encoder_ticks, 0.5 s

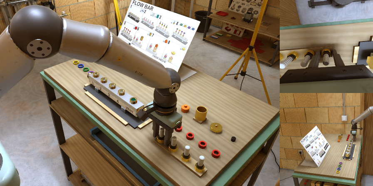R joints 44 42 23 91 -20 51 -15, 544 -269 49, 0 0 -100, -2 100 0, 39. Torso joints 542. Base. Camera 84 -653 668, 55 59 -59, 74 -67 2
2550,2530,2314,3079,1820,2632,1883,39,542,0,0,2048

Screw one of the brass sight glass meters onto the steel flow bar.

2574,2506,2356,3070,1808,2675,1758,0,542,0,0,2048
